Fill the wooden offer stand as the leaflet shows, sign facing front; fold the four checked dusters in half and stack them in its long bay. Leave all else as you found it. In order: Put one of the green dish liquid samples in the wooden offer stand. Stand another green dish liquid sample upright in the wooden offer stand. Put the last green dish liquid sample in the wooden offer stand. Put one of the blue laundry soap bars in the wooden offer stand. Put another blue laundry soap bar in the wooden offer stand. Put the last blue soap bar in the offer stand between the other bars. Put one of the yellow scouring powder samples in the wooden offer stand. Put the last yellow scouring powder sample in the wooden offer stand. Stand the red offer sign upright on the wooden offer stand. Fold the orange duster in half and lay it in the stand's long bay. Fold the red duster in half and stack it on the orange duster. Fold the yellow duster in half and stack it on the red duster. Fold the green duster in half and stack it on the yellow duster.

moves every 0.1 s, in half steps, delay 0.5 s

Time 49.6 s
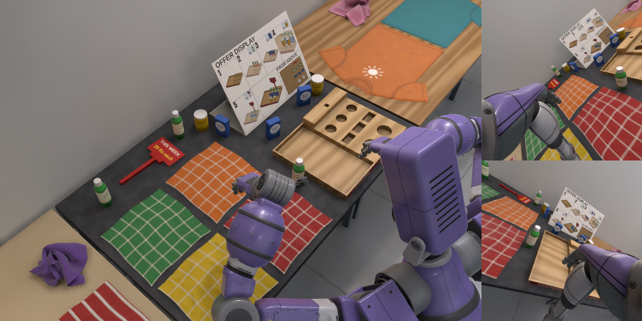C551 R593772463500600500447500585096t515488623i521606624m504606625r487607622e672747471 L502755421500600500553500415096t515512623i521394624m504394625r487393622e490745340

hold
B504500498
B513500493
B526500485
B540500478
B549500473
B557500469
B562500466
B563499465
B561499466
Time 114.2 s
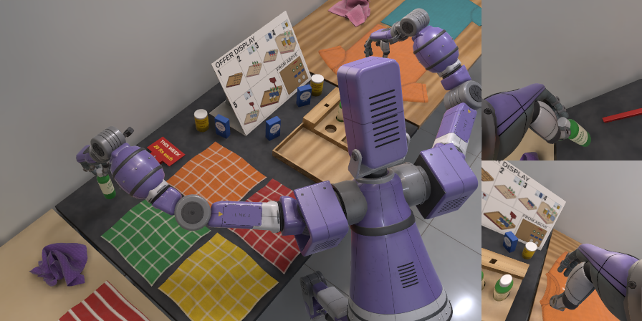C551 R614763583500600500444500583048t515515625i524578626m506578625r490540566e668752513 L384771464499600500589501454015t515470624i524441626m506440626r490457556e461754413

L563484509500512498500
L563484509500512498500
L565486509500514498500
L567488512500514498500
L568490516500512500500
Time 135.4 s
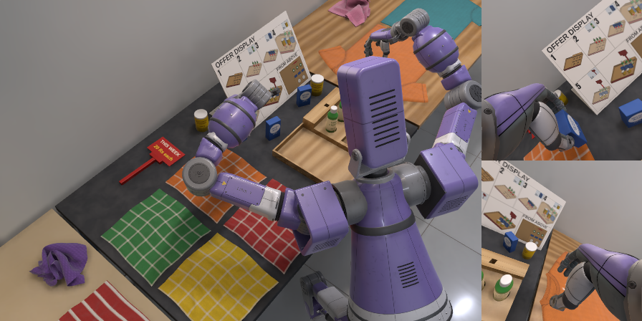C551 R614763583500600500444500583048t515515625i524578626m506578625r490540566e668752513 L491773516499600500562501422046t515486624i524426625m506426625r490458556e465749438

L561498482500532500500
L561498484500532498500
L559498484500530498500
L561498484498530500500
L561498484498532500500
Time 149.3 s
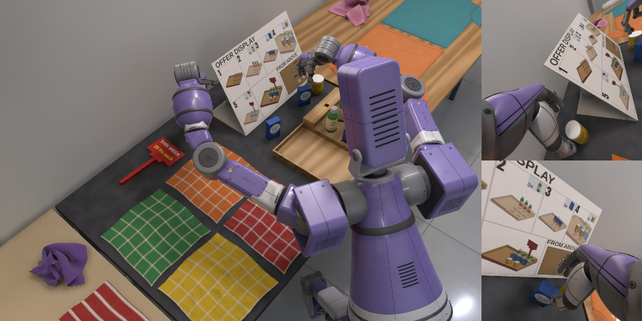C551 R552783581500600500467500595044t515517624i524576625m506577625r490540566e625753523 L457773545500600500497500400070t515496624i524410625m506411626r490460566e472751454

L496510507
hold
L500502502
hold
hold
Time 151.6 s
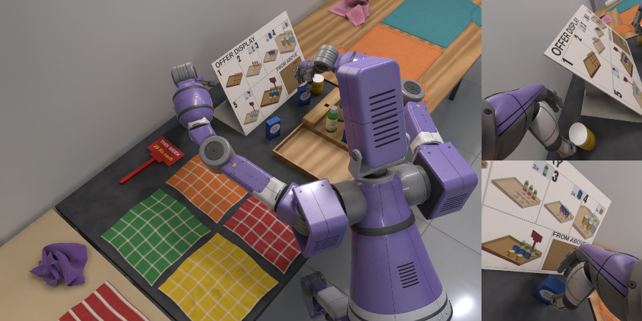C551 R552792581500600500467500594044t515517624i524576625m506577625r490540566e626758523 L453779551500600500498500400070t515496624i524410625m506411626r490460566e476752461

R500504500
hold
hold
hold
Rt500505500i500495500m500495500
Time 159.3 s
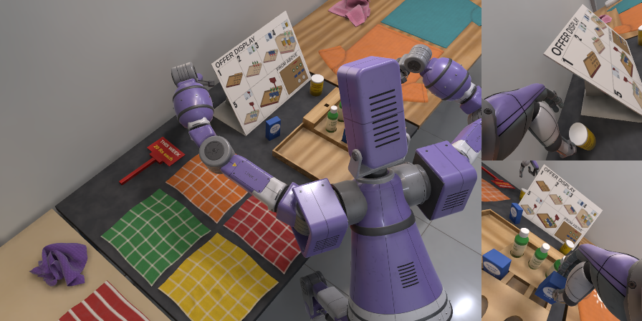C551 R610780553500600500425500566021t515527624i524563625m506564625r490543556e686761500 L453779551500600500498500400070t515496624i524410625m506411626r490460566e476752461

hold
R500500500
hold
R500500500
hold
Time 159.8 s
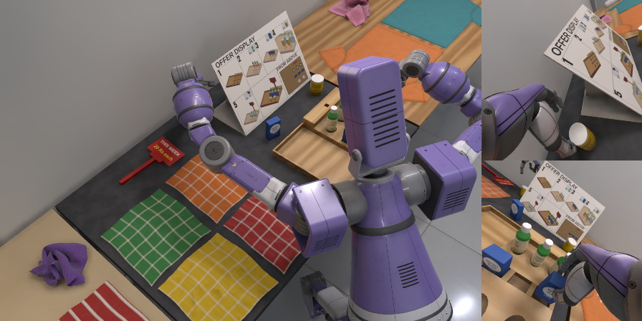C551 R610785553500600500425500566021t515527624i524563625m506564625r490543556e687763499 L453779551500600500498500400070t515496624i524410625m506411626r490460566e476752461

R500500500t502512497i499495499
R500502500
R500504500
R500508500
R500510502
R502512502
R502514500
R500514500
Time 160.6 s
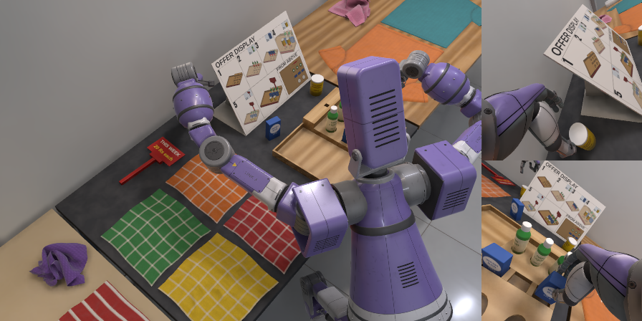C551 R610786553500600500425500566022t515527624i524563625m506564625r490543556e687763499 L453779551500600500498500400070t515496624i524410625m506411626r490460566e476752461

R500514500
R500514500
R500514498
R498512498
R500512500
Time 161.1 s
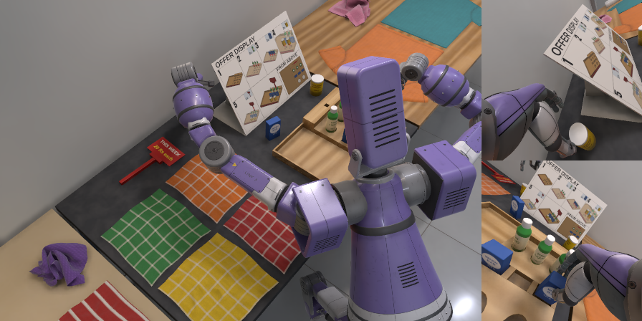C551 R610789553500600500425500566022t516527624i524564626m506564625r490543556e688764499 L453779551500600500498500400070t515496624i524410625m506411626r490460566e476752461

R500510502
R500508500
R500504500
R500502500
hold
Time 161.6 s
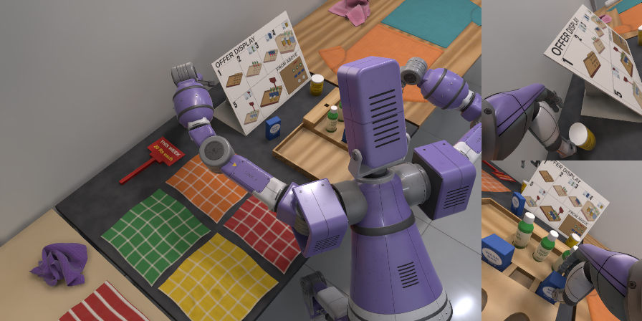C551 R610793553500600500425500566022t516527624i524564626m506564625r490543556e688765498 L453779551500600500498500400070t515496624i524410625m506411626r490460566e476752461

hold
R500502500t501506499i499497499m500497499
Rt500501500i500500501m500499500
Rt500499500i500501500m500501500
Rt500499500i500502500m500502500
Rt500498500i500502500m500503500
Rt500497500i500503500m500503500
Rt500492500i500510500m500509500r500499504
Rt500494500i500509499r500497506
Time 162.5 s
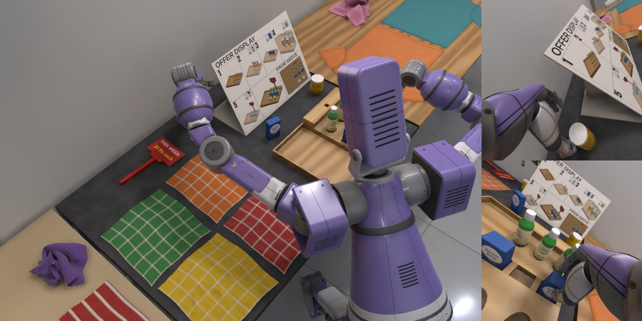C551 R610795553500600500425500566022t516526624i524564626m506563625r490543556e688766498 L453779551500600500498500400070t515496624i524410625m506411626r490460566e476752461

Rt500497500r500498508
hold
Rr500500504
hold
Rr500500502
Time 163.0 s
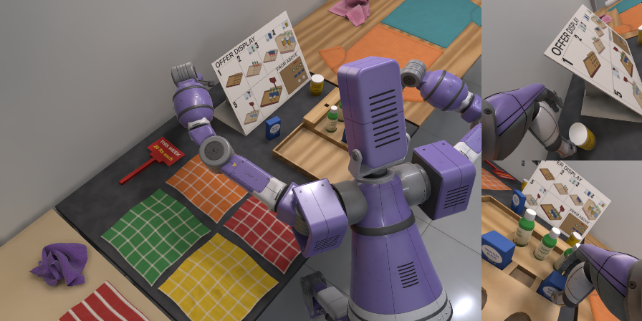C551 R610795553500600500425500566032t516522625i524569626m507569625r490543556e688766498 L453779551500600500498500400070t515496624i524410625m506411626r490460566e476752461

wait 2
R500498500
R500494500
R500488500
R500482500
R500476500e500486502
R500472500
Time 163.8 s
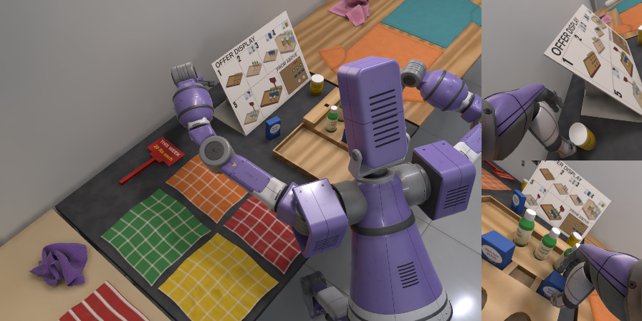C551 R610795553500600500425500566041t516519625i524575625m507574625r490540566e689766498 L453779551500600500498500400070t515496624i524410625m506411626r490460566e476752461

R500468498
R498466498
R495462497
R493460494
R491456494
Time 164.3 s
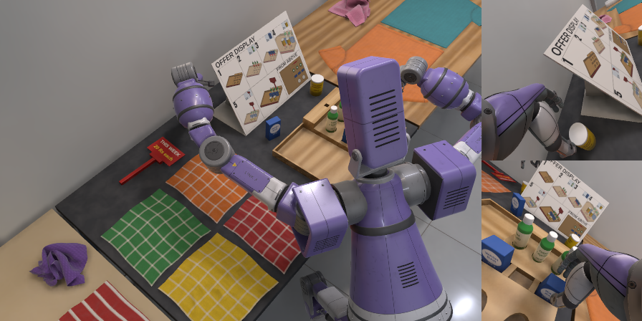C551 R610791553500600500425500566041t516519625i524575625m507574625r490540566e688764498 L453779551500600500498500400070t515496624i524410625m506411626r490460566e476753461

R488452491
R486452491
R482452490
R475456491
R467464491500502500500
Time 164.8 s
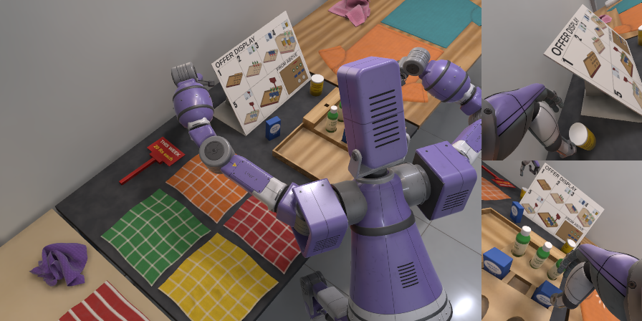C551 R610781552500600500425500566041t516519625i524575625m507574625r490540566e686761500 L453779551500600500498500400070t515496624i524410625m506411626r490460566e476753461

R457474489500504500500
R447482489502506500500
R437490489500506500500
R431496488500506500500
R429500489500506500500e447482528
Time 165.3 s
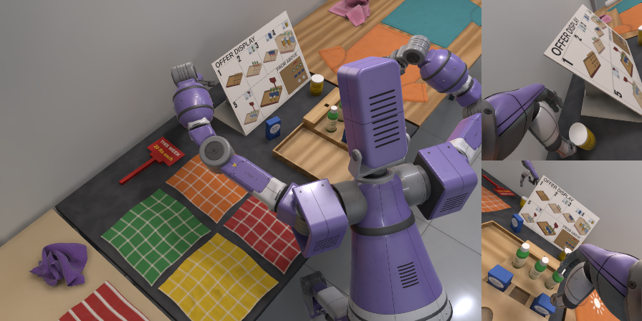C551 R605768550500600500425500566041t516519625i524575625m507574625r490540566e681757505 L453779551500600500498500400070t515496624i524410625m506411626r490460566e476753461

R431498490500508500500e448478524
R431498490500508500500
R429500489502506500500
R427500489502506500500
R429498487500508500500
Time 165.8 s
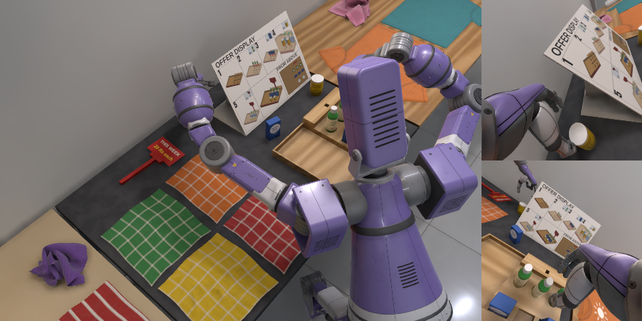C551 R590764547500600500428500570041t516519625i524575625m507574625r490540566e670753513 L453779551500600500498500400070t515496624i524410625m506411626r490460566e476753461

R429498487500508502500
R429498489500506502500
R429500489500506500500
R429498489502508500500
R429500487502508500500
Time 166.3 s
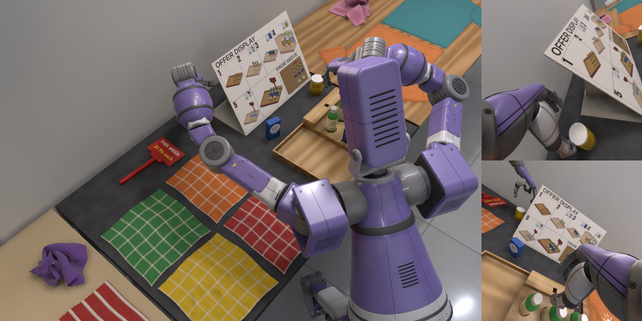C551 R572764544500600500432500574041t516519625i524575625m507574625r490540566e654749519 L453779551500600500498500400070t515496624i524410625m506411626r490460566e476752461

R431502488500508500500
R438504491500506500500
R444508495502506500500
R450514494
R454520495500504502500
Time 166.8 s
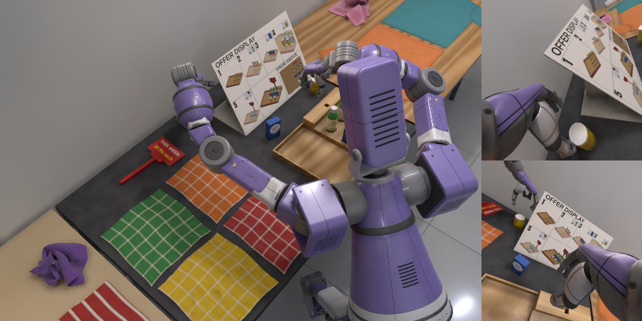C551 R553763541500600499438501578041t516519625i524575625m507574625r490540566e635745521 L453779551500600500498500400070t515496624i524410625m506411626r490460566e476752461

R460526496500504502500
R464528499
R468528497500502500500
R470530498500504500500
R476528499
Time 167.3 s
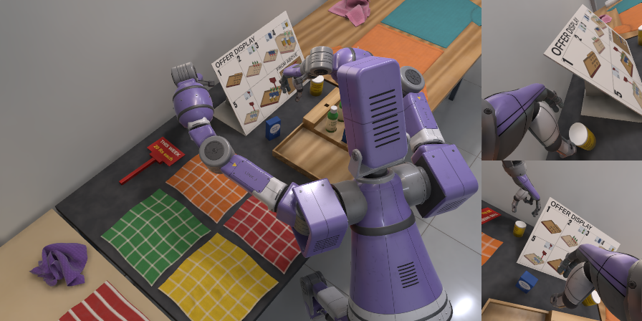C551 R534765539501600500443500582041t516519625i524575625m507574625r490540566e619743520 L453779551500600500498500400070t515496624i524410625m506411626r490460566e476752461

R482526498
R488526500
R492528498500502500500
R494526499
R496524499
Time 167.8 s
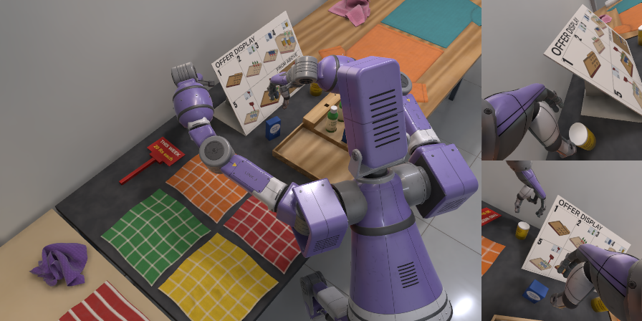C551 R525772538500600500446500584041t516519625i524575625m507574625r490540566e610745519 L453779551500600500498500400070t515496624i524410625m506411626r490460566e476752461

R498522502
R498516502
R498512500
R498506500
R500502500
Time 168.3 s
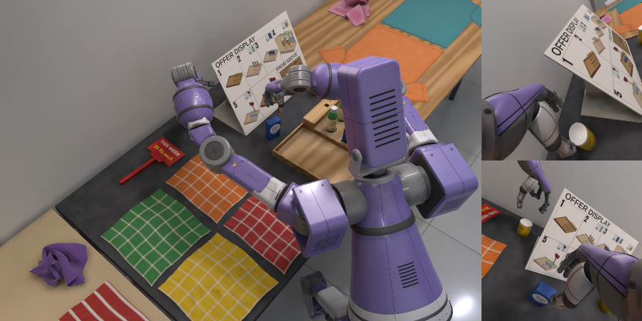C551 R521780537500600500447500585041t516519625i524575625m507574625r490540566e608749519 L453779551500600500498500400070t515496624i524410625m506411626r490460566e476752461

hold
hold
R500504500
R500506500
R500510500
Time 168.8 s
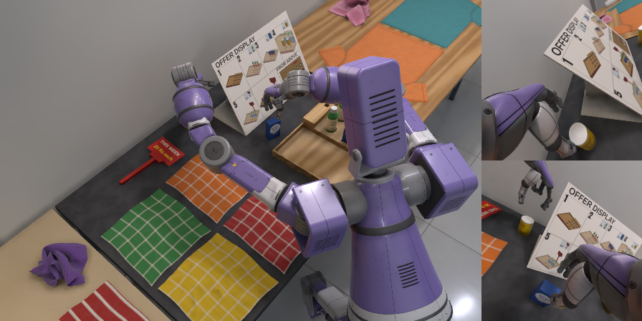C551 R520784537500600500447500585041t516519625i524575625m507574625r490540566e608751519 L453779551500600500498500400070t515496624i524410625m506411626r490460566e476752461

R500514502
R500520502
R500522500
R500522500
R498520500
R498520500
